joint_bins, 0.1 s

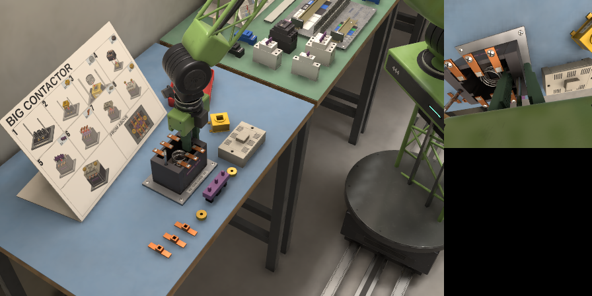R joints -6 44 95 0 42 58, 901 96 62, 0 0 -100, -79 -62 0, 24. Torso joints 629. Base. Camera 1154 1017 1024, -24 -66 -71, -94 34 1

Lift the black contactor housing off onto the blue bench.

128 128 129 127 127 129 0 128 128 128 128
